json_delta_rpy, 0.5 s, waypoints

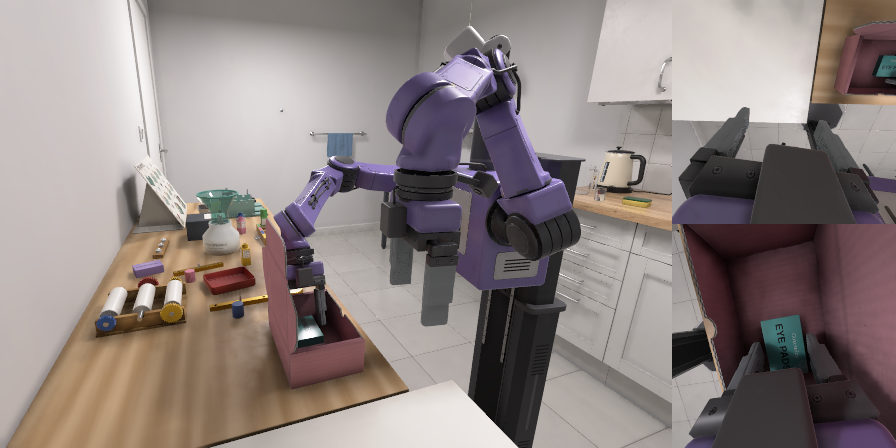R 507 135 33, -6 34 -94, 99 16 0, 62. L 399 431 239, 0 0 -100, 0 -100 0, 94. Base. Camera 577 813 447, -19 -94 -28, -98 19 1

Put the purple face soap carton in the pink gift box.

{"right": {"position": {"x": -24.8, "y": -4.3, "z": 207.2}}, "left": {"position": {"x": -0.4, "y": -0.2, "z": 0.3}, "rotation": {"roll": 0.0, "pitch": -0.1, "yaw": 0.0}}}
